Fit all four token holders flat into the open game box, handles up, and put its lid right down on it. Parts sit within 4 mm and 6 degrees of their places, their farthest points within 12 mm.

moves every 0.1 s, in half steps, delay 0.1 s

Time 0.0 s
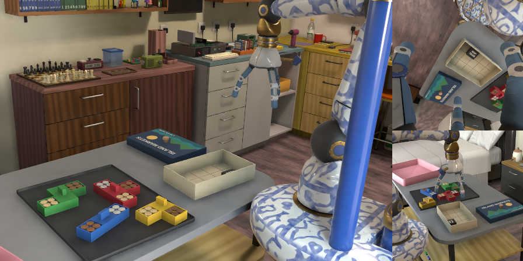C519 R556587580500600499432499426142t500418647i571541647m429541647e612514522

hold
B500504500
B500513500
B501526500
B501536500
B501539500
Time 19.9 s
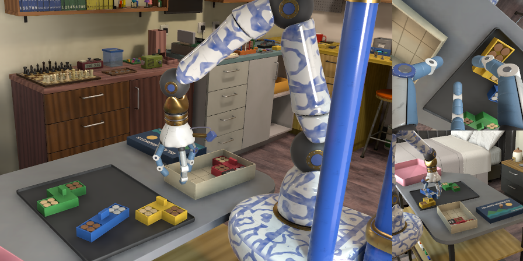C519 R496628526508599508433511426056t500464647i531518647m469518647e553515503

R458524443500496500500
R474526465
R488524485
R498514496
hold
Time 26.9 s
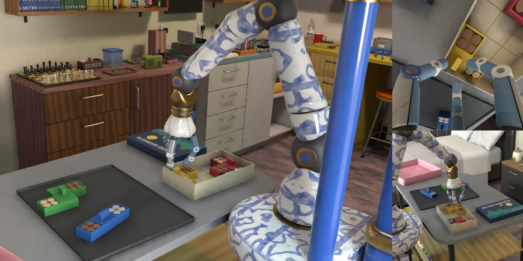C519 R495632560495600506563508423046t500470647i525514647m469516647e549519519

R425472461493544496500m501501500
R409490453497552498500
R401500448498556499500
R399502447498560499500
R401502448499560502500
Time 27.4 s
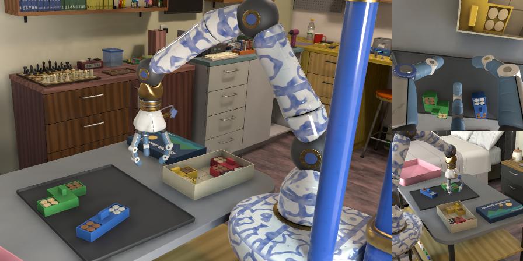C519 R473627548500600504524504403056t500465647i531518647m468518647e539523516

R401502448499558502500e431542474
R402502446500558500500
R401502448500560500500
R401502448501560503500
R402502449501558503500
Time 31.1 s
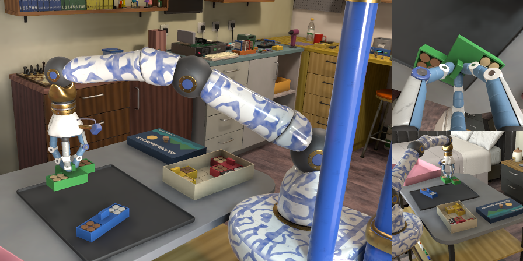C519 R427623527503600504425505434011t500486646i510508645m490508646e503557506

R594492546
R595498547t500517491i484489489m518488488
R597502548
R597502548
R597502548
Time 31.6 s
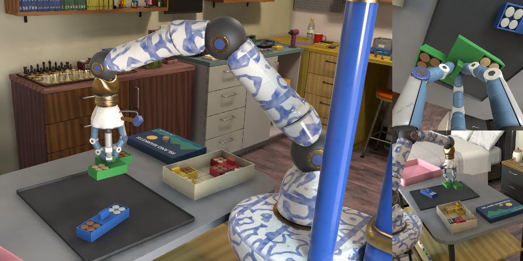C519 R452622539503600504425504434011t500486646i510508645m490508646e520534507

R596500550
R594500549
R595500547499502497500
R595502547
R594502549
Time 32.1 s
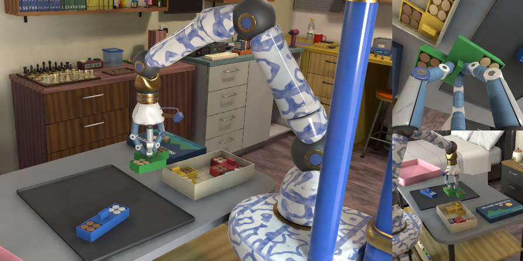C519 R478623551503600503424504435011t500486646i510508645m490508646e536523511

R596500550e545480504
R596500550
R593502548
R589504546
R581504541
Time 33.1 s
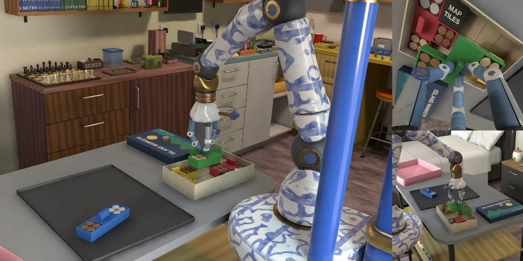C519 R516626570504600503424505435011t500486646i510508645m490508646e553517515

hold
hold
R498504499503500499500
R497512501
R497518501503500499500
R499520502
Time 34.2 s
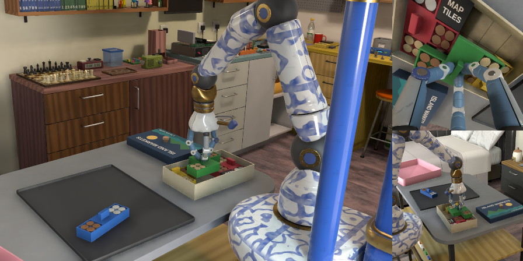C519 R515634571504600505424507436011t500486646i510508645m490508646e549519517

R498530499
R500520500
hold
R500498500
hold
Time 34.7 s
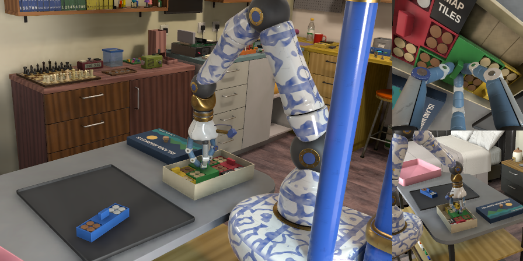C519 R515640571504600505424507436011t500486646i510508645m490508646e545520519

hold
hold
R500504500t500509496i492494495m509493495
R500508500t500499500i499500500m501500500
R500508500i501500500m499500500
R500504500t500499500i501501500m499501500
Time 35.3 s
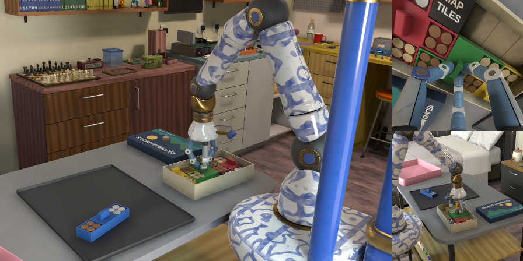C519 R515641571504600505424507436013t500484647i511508646m489508646e545521519

Rt500499499i501501499m498501499
R500500500t500498500i502501500m498501500
R502486501t500491499i508504500m490504500
R500468500t500485500i514506501m483508500
R498450496499502502500t500483500i517508501m482509500
R491444488496506502500m488506501
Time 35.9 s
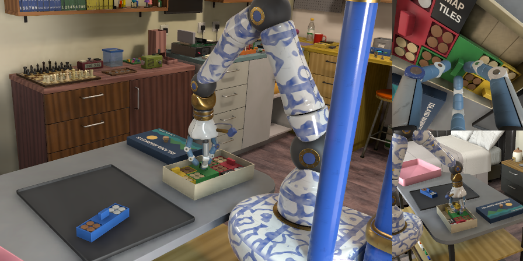C519 R515638571504600505424507435030t500476646i518512646m481512646e546520518

R471454463494516501500
R449470438494528501500
R437484423496536500500
R433494418498538499500e480504468
R432500416498538499500e472506469
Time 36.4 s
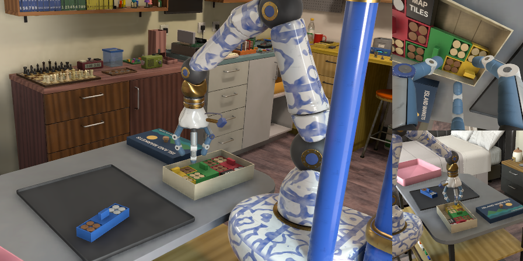C519 R507628561503600502415504448055t500464647i531518647m469518647e550517512

R431502415498538499500
R432502416497540498500
R432500416497540498500
R432500416499538497500
R434500417499538497500
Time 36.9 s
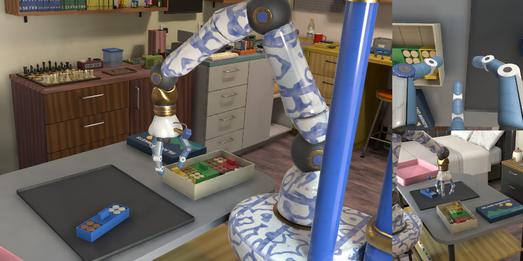C519 R487628537506600499401506484056t500464647i531518647m469518647e542519504

R432500416499540497500
R432502416499540497500
R432502416499538497500
R434502417498538499500e457530459
R435502419499538497500
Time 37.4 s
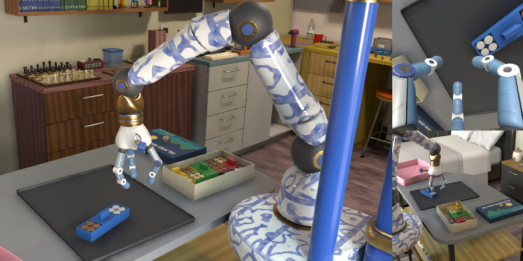C519 R471628517509600497402509516056t500464647i531518647m469518647e531525496

R439506424499536497500
R447516437499528497500
R460524451500522500500
R476526471500514500500
R490522489
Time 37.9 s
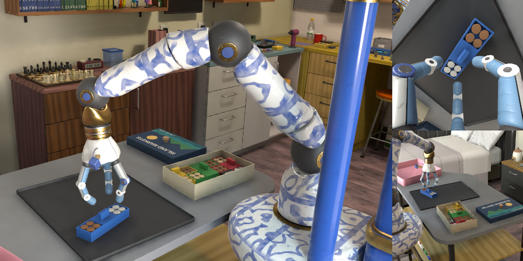C519 R454631497511599495412512547056t500464647i531518647m469518647e520535487

R497512501
R499504502
hold
hold
R498518503500502500500t500503500i498498500m503498500
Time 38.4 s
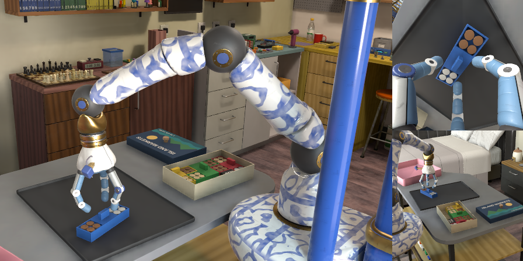C519 R452634495511599494414512549056t500464647i531518647m469518647e518537487

R497534505t500509500i493495500m508495500
R499532502t500512500i490494500m511494500
R503518499t500512500i489494500m511494500
Rt500512500i489494500m511493500
Rt500512500i489494500m511493500
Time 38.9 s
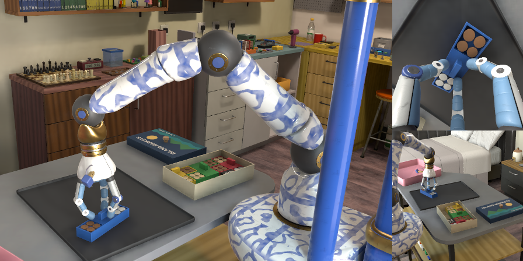C519 R452640496511599494414512550031t500477647i521512647m480512647e516539487

Rt500502499i497498499m503498499
Rt500507497i491495495m510495495
Rt500512494i485491491m516491490
Rt500516492i481489488m520489487
Ri483490490m517489489
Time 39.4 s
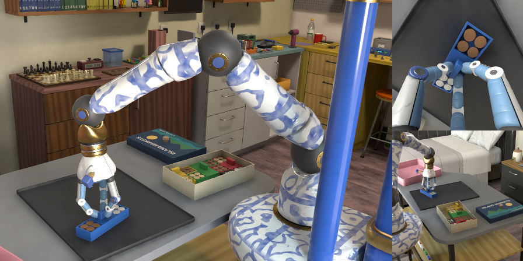C519 R452640496511599494414512550012t500485646i512507645m489508645e516539487

R500498500t500515492
R500486500t500514493i486490491
R502470501
R505448503i487489491m515488490
R509430508500502500500
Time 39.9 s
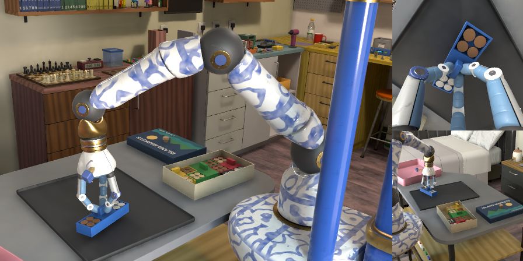C519 R452636496510599494414512550010t500485645i510507644m490508645e517538487

R527428524500504500500
R548440544500506500500
R565462559500510500500
R575480565501512498500
R579494570501512498500e551466520
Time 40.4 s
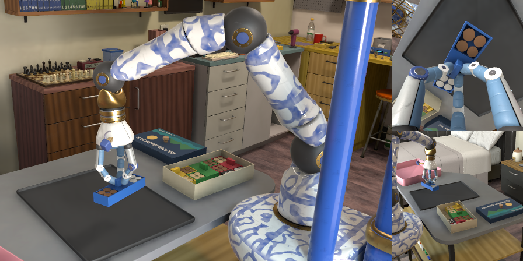C519 R464622506509599493417511555010t500485645i510507644m491508645e529527491

R582500572501512498500e548472521
R582502572501512498500i487489491m514487490e546474524
R582502572501512498500e545476526
R581502571500512500500e544480525
R581504571501512498500
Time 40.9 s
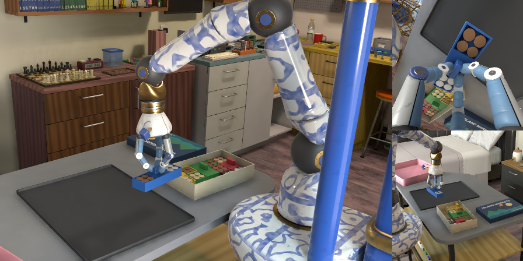C519 R485622524508599492424511564010t500485645i510507644m490507645e542519497

R582502572501512498500
R581502571499512497500
R581502571501512498500
R577504569501512498500
R568506561501510498500
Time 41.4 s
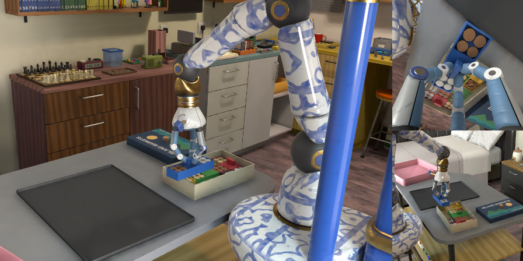C519 R507623542508599491431512572010t500485645i510507644m490507645e553515504

R556510551501508498500i488488491m513487489
R537514532
R520514517501502498500
R506510506
hold
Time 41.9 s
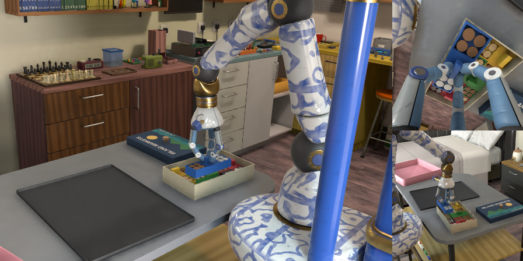C519 R518626552508599491435512575010t500485646i510507644m491507645e555515507

hold
R500498500i488488491m512486490
R500500500
R501504498506504501500
R501510498510506504500
R501516498508504503500
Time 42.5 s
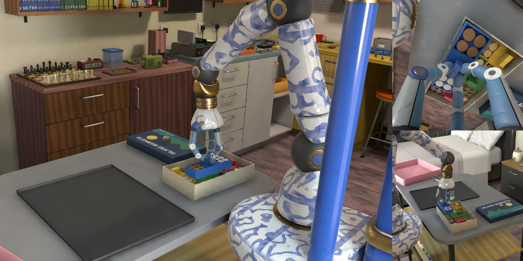C519 R518627552508599493436511576010t500485646i510507644m490507645e555515507

R501520498
R499522497
R499522494
R500524496t500515492i489488492
R499526497
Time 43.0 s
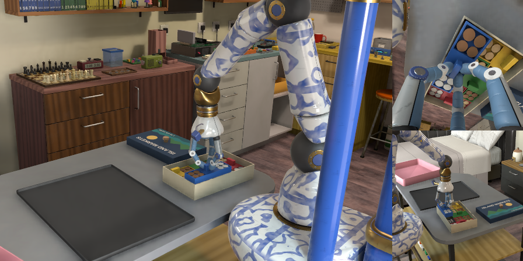C519 R518632551507600496437507577010t500485646i510507644m490507645e553516507

R500526500
R500524500
R500514500
hold
hold
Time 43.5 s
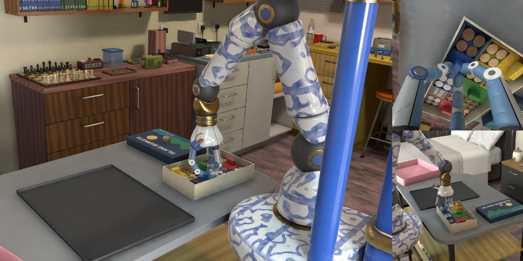C519 R518638551507600496437507577010t500484646i510506644m490506645e548517508

R500506500499500502500t500512494i492492494m510491493
R500510500t500504498i497497498m503496498
R500508500499500502500t500499500i501500500m499500500
R500504500t500499500i501501500m499500500
Rt500499500i501501500m499501500
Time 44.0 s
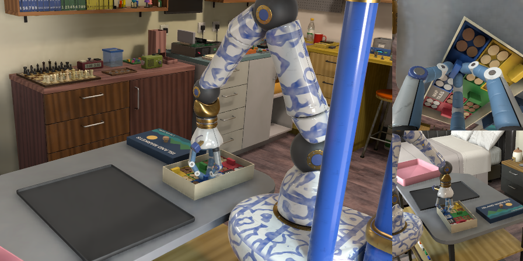C519 R518640551506600495437507577013t500483646i511507645m489507645e547518508

R500498500t500499500m500500499
R500484500
R500472500t500499500m500499499
R502476501t500499500
hold
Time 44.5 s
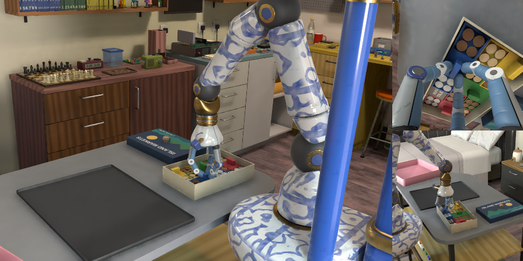C519 R518637551505600495437507577016t500482646i512508645m488508645e549517508

hold
R500500500t500501500
Ri503501501m497501501
R499496502m496502501
R497492508t500499500i504501501
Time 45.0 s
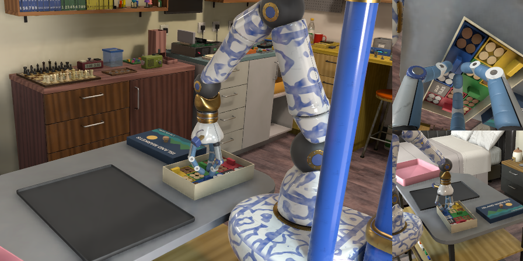C519 R518636551506600495437507577017t500482646i513508645m487508645e550517508

R497492517i503501501m497501501
R496496521e483506501
R495504516
R497510505t500500501
R500512500
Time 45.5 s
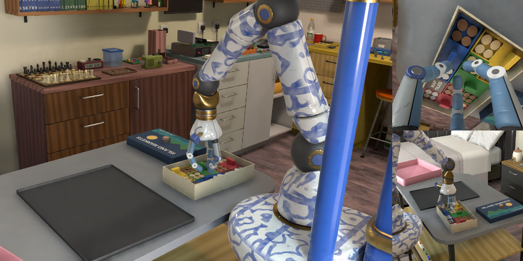C519 R517635555506600495437507577022t500481646i516509646m484509646e548517508

R500510500
R500508500
R500508500
R500510500
R499508502t500499500
R499508502502500501500
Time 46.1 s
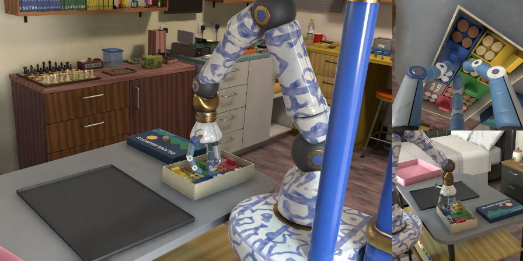C519 R517637554506600495437508577021t500482646i516509646m484509646e546518509

Rt500498501
hold
R499504502t500494501i504502500m496502500
R499492502t500487501i509505500m491505500
R500476500t500480501i513508501m487508501
R501454503503500502500t500485500i512507500m488507500
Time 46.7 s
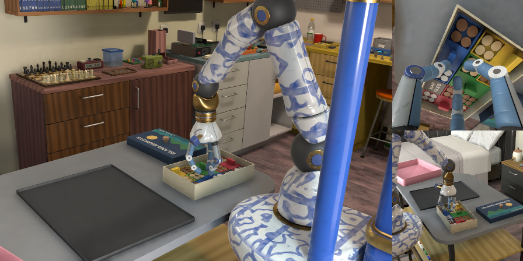C519 R517637555506600495437507577025t500479646i518510646m482510646e547518508

R495444511504496505500t500494500i508505500m492505500
R480452540504486505500
R465468572502476504500t500502500
R453486591501470503500
R450500596499468502500
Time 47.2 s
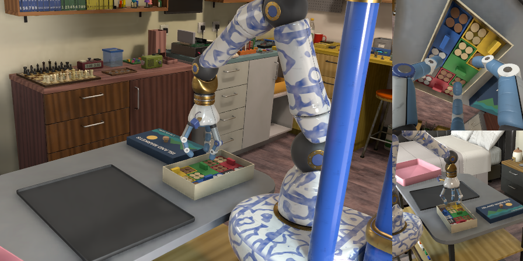C519 R513625563502600498430503571056t500463647i531518646m469518646e550517509

R451506599501468503500
R449508600501468503500
R449506598503466502500
R449506598503466502500
R449506598502468504500e457564570
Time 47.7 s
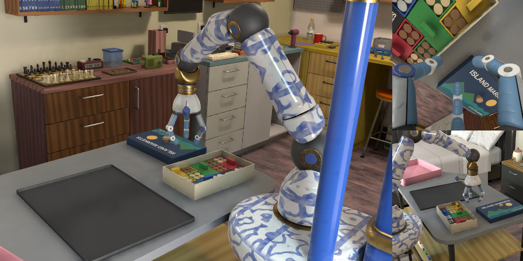C519 R500626589502600498412503547056t500464647i531518646m469518646e533529525

R451508599501468503500
R450510596502468504500
R453512591502470504500
R461520577502474504500
R469528561503480502500
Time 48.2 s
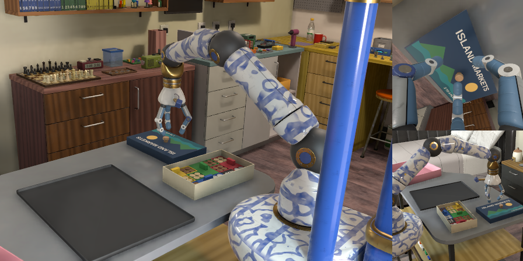C519 R487628614501600499402501520056t500464647i531518646m469518646e524548545

R480528537503488502500
R489524517
R497514505
hold
hold
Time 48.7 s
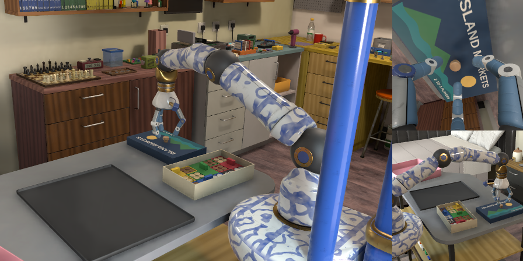C519 R483634624500600500401500510056t500464647i531518646m469518646e523560554

hold
R504514505t500506500i495497500m504497500
R505528510t500511500i491494500m509495500
R505530508t500512500i490494500m510494500
R501520503t500512500i490494500m510494500
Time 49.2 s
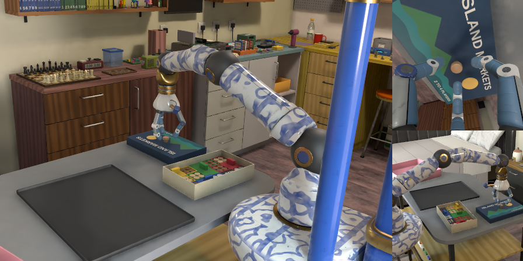C519 R483637625500600500401500510048t500469647i528516647m472516646e523561554

Rt500512500i489494500m510494500
R500502500t500512500i489494500m510494500
Rt500505500i495498500m509495500
Rt500499500i499500500m505498500
Rt500509496i489493494m509495495
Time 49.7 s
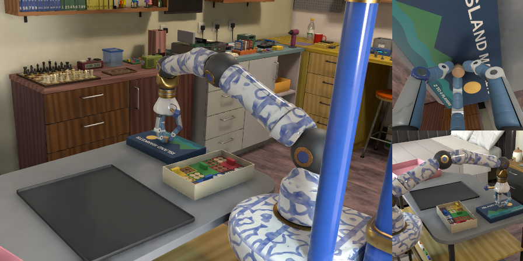C519 R483639625500600500401500510019t500484648i516509648m484509647e523562555

R500502500t500516492i481489488m516491489
Rt500518491i479488487m517490488
R500498500t500516492m517490489
R500486500
R501468498500498500500
